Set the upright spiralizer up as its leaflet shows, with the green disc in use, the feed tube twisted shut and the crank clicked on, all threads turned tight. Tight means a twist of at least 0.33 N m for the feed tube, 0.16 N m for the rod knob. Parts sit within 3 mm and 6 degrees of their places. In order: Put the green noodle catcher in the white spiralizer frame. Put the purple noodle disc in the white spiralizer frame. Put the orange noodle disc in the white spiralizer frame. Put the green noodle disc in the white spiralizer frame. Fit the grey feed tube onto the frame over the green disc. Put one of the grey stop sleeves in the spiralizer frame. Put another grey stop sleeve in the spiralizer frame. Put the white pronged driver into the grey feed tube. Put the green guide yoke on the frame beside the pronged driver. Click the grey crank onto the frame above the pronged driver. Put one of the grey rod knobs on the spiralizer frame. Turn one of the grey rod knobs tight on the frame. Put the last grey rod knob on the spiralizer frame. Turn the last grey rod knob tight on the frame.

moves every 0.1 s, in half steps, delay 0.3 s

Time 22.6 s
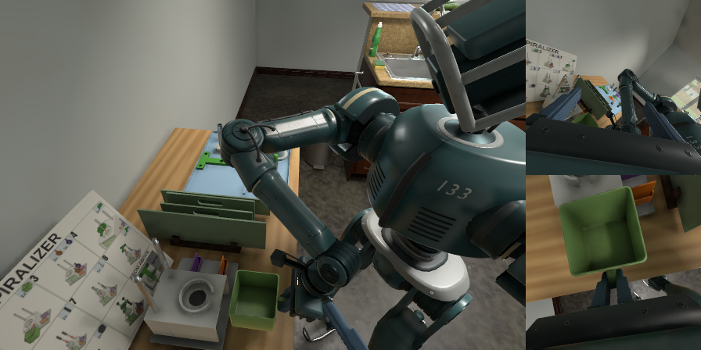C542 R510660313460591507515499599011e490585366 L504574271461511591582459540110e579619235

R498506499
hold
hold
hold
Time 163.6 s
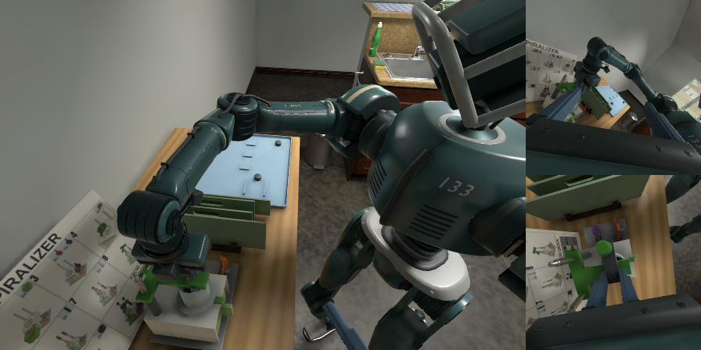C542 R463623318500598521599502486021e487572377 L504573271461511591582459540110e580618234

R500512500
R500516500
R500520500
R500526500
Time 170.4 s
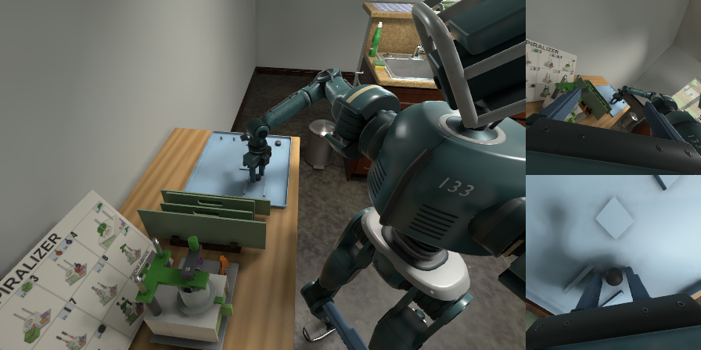C542 R497677445500600500564500577042e560594476 L504573271461511591582459540110e580618234

hold
hold
hold
hold
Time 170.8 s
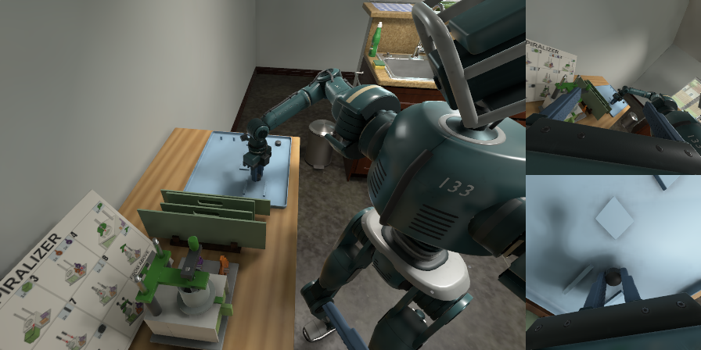C542 R497678445500600500564500577026e560594476 L504573271461510591582459540110e580618234

R500480500
R500458500
R499432494500498500500e514498499
R496412484502494500500e510500500
R491396469502492500500e492500500
R486388458500490500500e473496500
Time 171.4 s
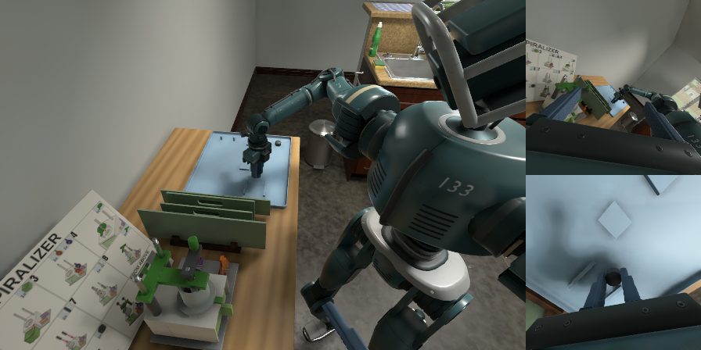C542 R497669444500600500564500577025e562594476 L504573271461510591582459540110e580618234

R482386451500486498500e451494500
R480386449501486498500e434492497
R478388444502484500500e422490494
R474392436500484500500e408484487
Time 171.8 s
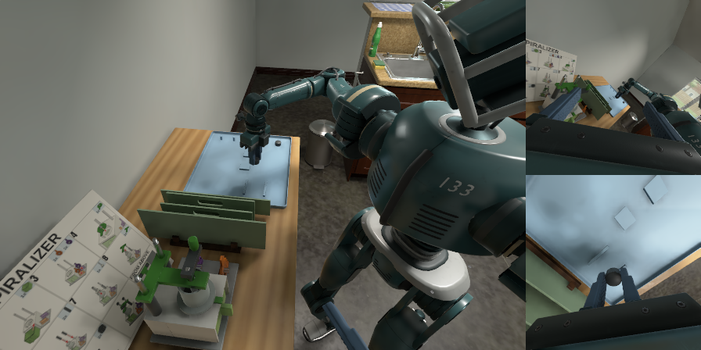C542 R494646436499600500558500581025e558593476 L504573271461510591582459540110e580618234

R470402425500482500500
R465410416500478498500
R460426403500476498500
R458442393500474500500
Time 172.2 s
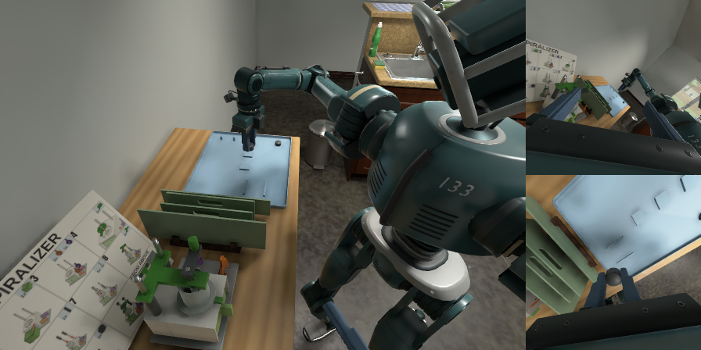C542 R488623423499600501548500588025e539590473 L504573271461511591582459540110e580618234

R456456387500472500500
R454466386500470500500
R451476382498470500500e409458413
R453486380498470500500e420460408
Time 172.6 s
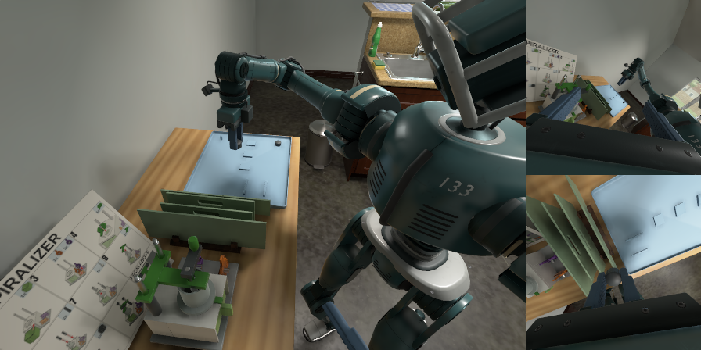C542 R479610401500600501531499595025e514580461 L504573271461511591582459540110e580618234

R453494380499470502500e430468404
R451500380499470502500e438474398
R451504380498470500500
R451504380500470500500
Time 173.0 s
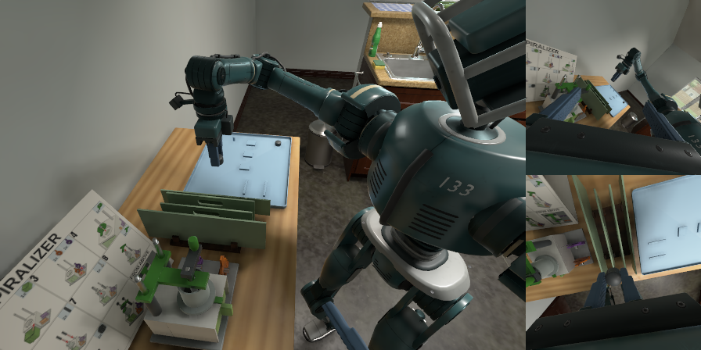C542 R469606376500600501509499600025e497572441 L504573271461511591582459540110e580618234

R451506380498470500500
R451508380499470502500
R449506381499470502500
R449504381499470502500e497488367
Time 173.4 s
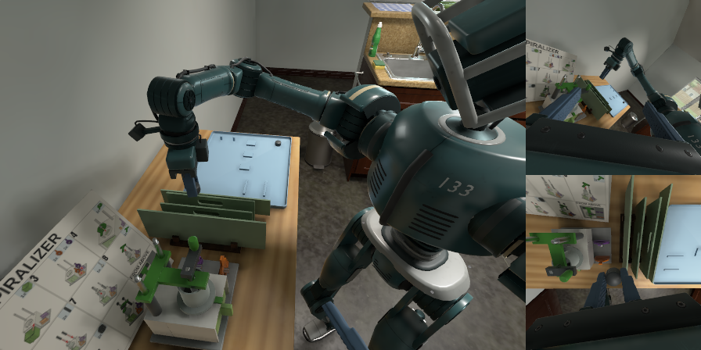C542 R459607350500600501487499599025e486569417 L504573271461511591582459540110e580618234

R452500388499472502500
R457496399499474502500
R463502416499480502500
R468512434499484502500
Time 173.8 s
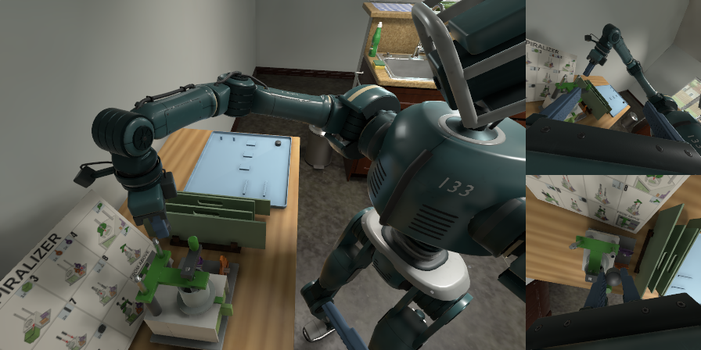C542 R447607323500600501463499593025e485567388 L504573271461511591582459540110e580618234

R478522460500490502500
R488526484500494502500
R494516499
R497506503
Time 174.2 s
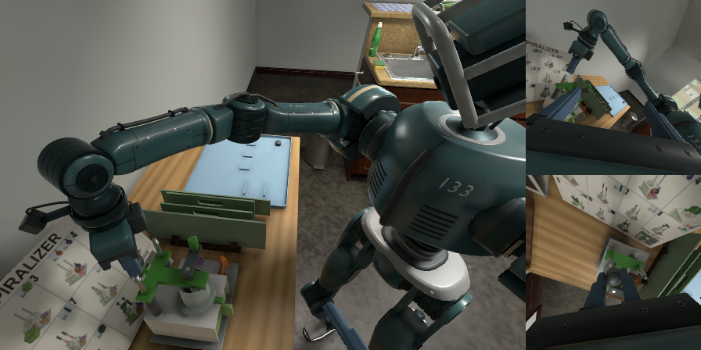C542 R443609311500600501454499589025e492569365 L504573271461510591582459540110e580618234

hold
hold
hold
hold
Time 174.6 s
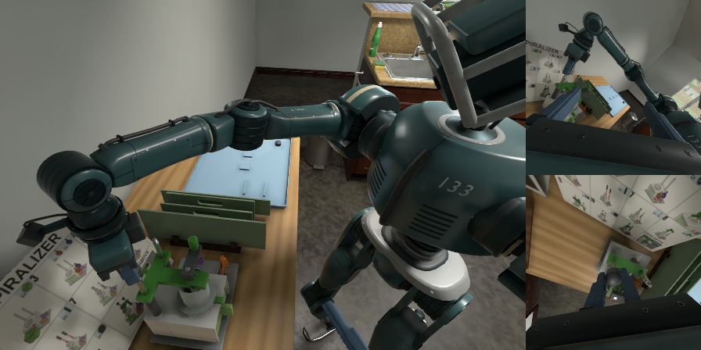C542 R442611311499600501453499588025e492570365 L504573271461511591582459540110e580618234

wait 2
R498504500
R499508502500502500500
R500512502
R500512502
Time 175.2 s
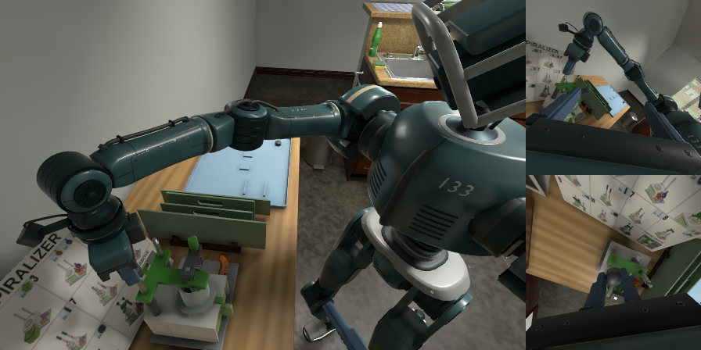C542 R442612311499600501453498588025e492570365 L504573271461510591582459540110e580618234

R500512500498500499500
R500510500
R500512500
R498510500
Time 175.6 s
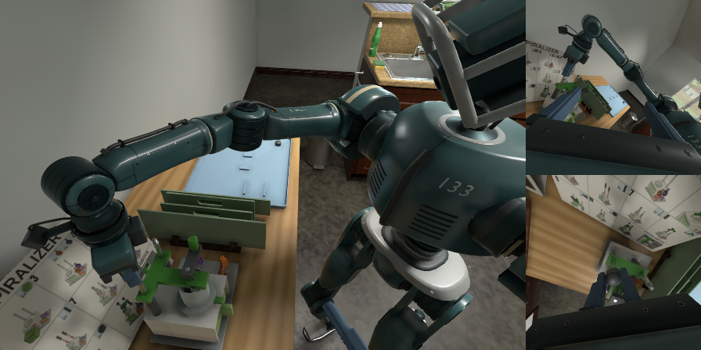C542 R442614311499600501454499589025e491571367 L504573271461510591582459540110e580618234

hold
hold
hold
R499506502500528500500
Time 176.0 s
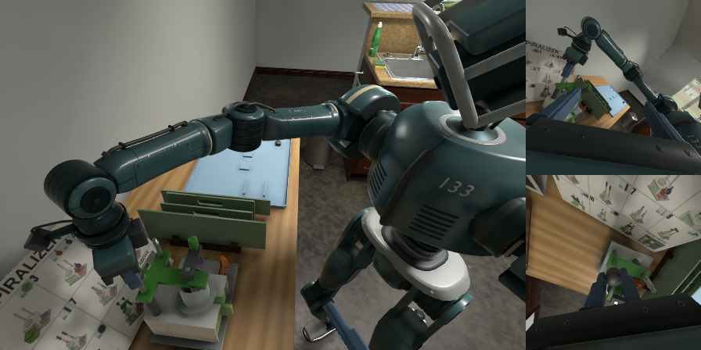C542 R442615311499600500454500589025e490572367 L505573271461510591582459540110e580618234

R498504500500558498500
R498504500500590498500e499496502
R499504502500610498500
R499504502500620498500
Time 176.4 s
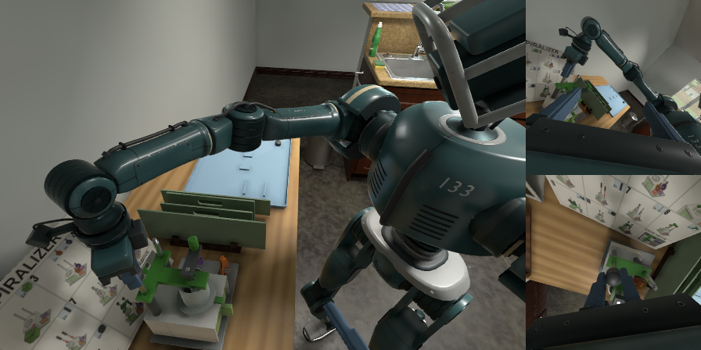C542 R442615311499600500472500596026e490572367 L504573271461510591582459540110e580618234

R499504502500622498500
R499504502500624498500e499496502
R499504502501624498500
R499504502501622498500
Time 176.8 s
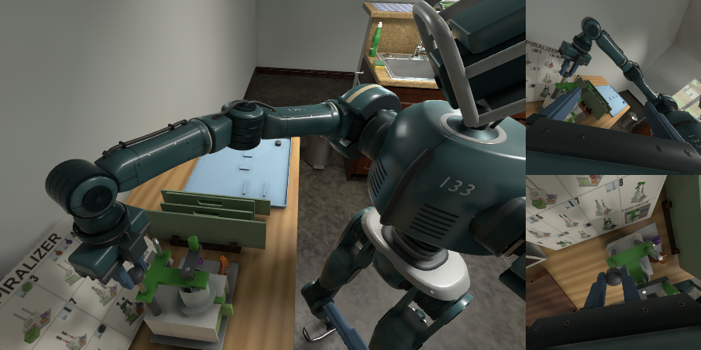C542 R442615311499600499562501578026e490572368 L504573271461510591582459540110e580618234

R499504502501622496500
R499504502501624496500
R499504502501624496500e502496501
R500504502499622496500
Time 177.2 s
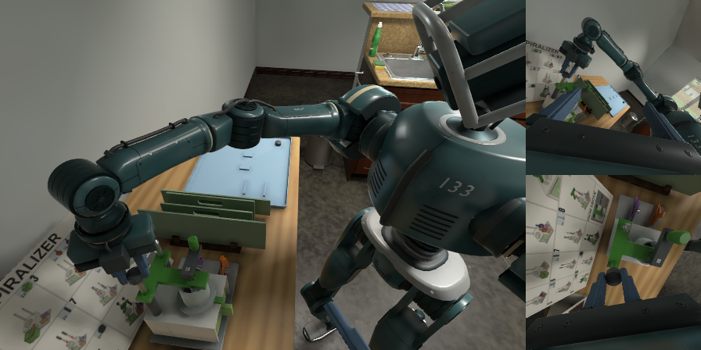C542 R442615311498600500599502512026e490571369 L505573271461511591582459540110e580618234

R500504502499622496500
R500504502501624496500
R500504500501624496500
R498504500499622496500e501498498
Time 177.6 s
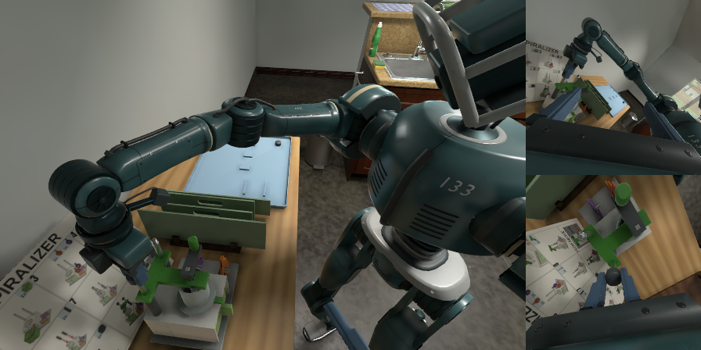C542 R442615311498600500571502430026e490571369 L504573271461510591582459540110e580618234

R498504500500622498500
R498504500500624498500
R498504500500624498500
R498504500500622498500e500498502
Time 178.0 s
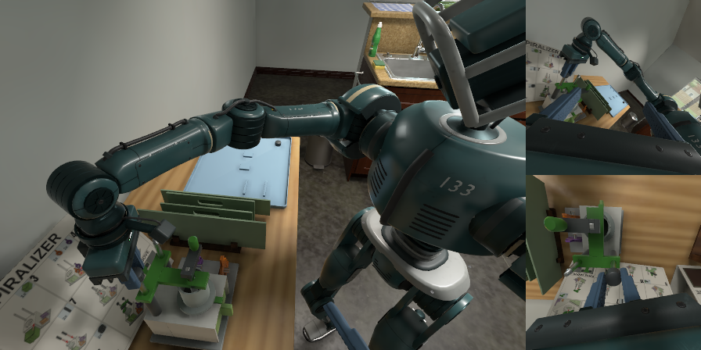C542 R443615311499600501489501401026e490571368 L505573271461510591582459540110e580618234

R498504500500622498500
R498506500501624498500
R498506500501620498500
R499506502501600498500e502498500
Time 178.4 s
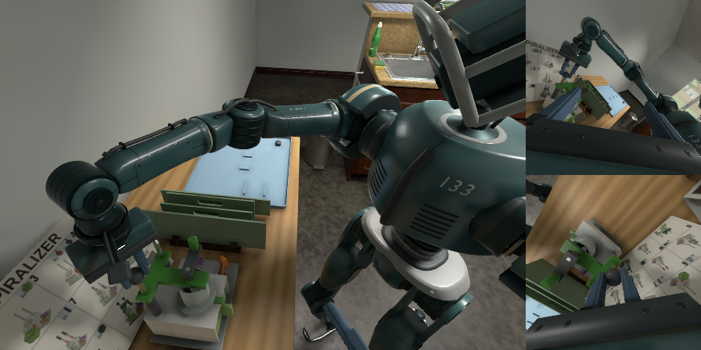C542 R442616311499600500416499446026e490570368 L504573271461510591582459540110e580618234

R499506502501570498510
R500506502500516498509
R500504502500460498500
R500500500500416500500
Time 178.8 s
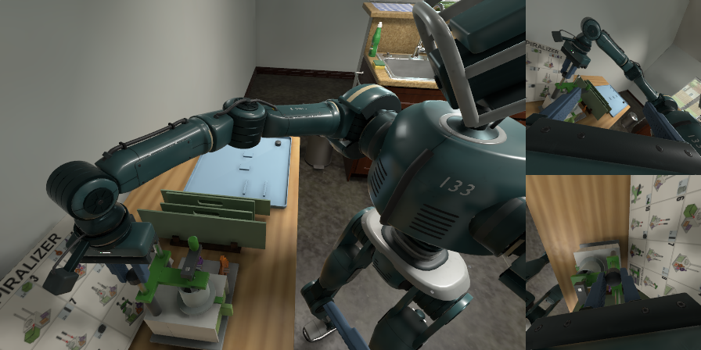C542 R442616310498600500401498515026e490570368 L505573271461510591582459540110e580618234

R502498500500390500500
R500500500500380500500e503496497
R498500500500378502500
R500498500499378502500
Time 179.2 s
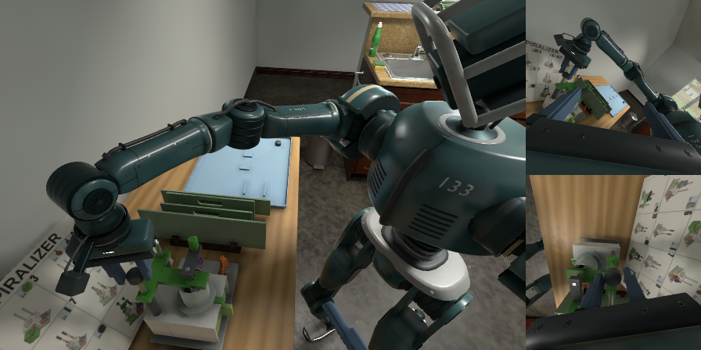C542 R442616311499600500407499464035e490571368 L504573271461510591582459540110e580618234

R502500500498378500500
R500500500500378500500
R498500500500378502500
R500500500499378502500e499496502
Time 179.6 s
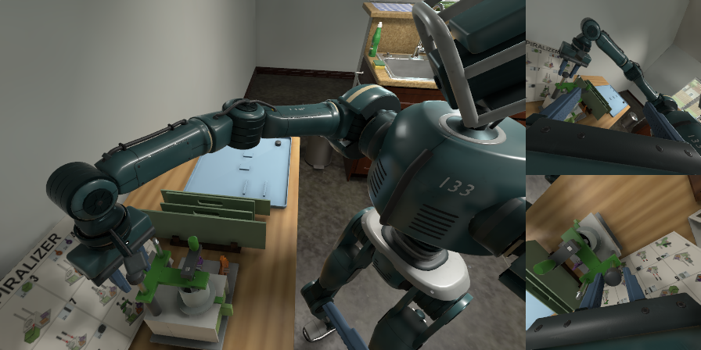C542 R442616311499600500469500405035e490571368 L504573271461510591582459540110e580618234

R500500500499378502500
R500500500499378502500
R500500500500378502500
R500500500500378502500e500498500
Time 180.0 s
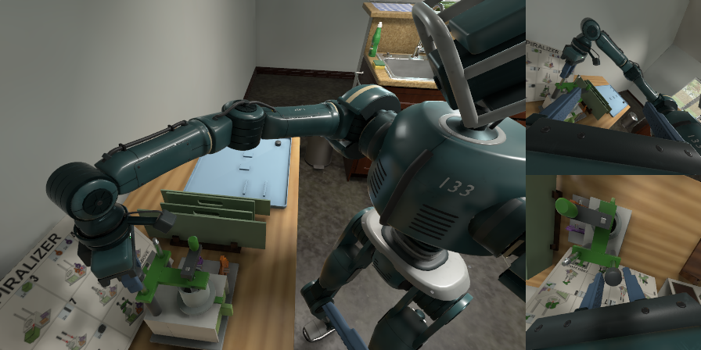C542 R442616311499600500564501423035e490571368 L504573271461511591582459540110e580618234

R500500500500378502500
R500500500499378502500
R500500500498378500500
R498500500500378502500e501500498
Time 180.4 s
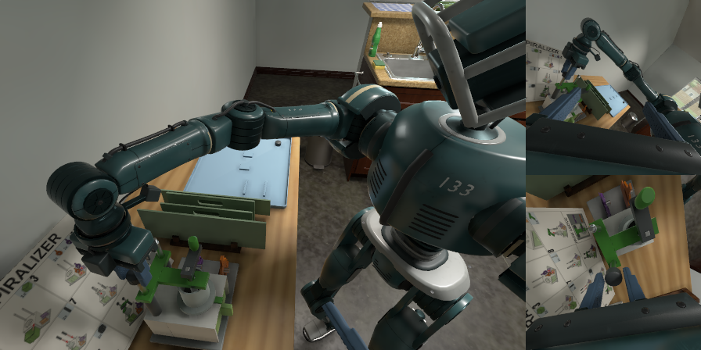C542 R442616311499600500600501491035e490571368 L504573271461510591582459540110e580618234

R500500500500378502500
R500500500499378502500
R500500500499378502500e499500502
R499500502500378502500
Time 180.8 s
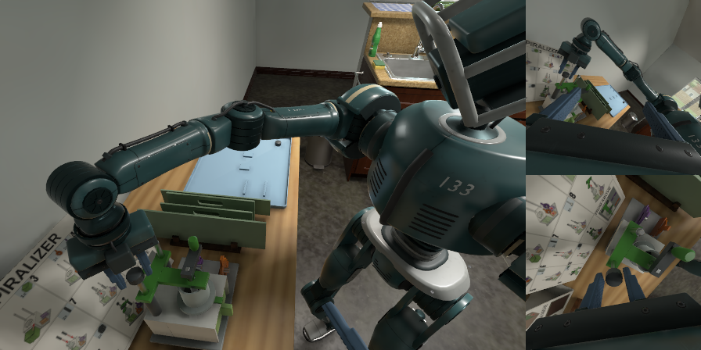C542 R442616311499600500569501572035e490572368 L504573271461510591582459540110e580618234

R500500500500382502500
R502502500500400500500
R500500500500430500485
R500500500498486500500e499492502
